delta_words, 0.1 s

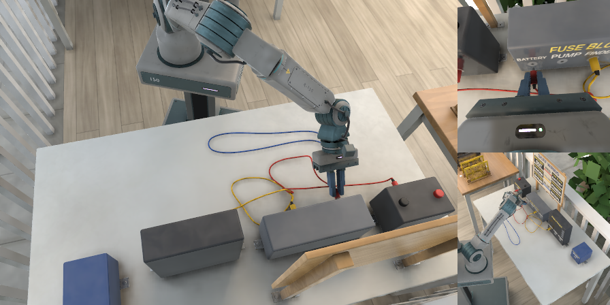R 318 822 344, 16 71 -68, -97 0 -23, 13. Base. Camera 875, 2 87 49, 100 -2 0

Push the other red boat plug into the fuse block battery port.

R right 3 up 1 near 10 tipright 1 close 13 B500500500
